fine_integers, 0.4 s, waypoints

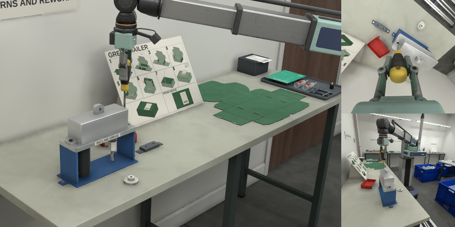R 618 -627 1075, 0 0 -100, 84 54 0, 31. Camera 1678 520 1581, -69 -62 -38, -68 73 5
61813,-62720,107519,15011,27583,-18,3079

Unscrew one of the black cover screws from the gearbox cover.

61570,-62708,107226,-1586,31352,-7,2736
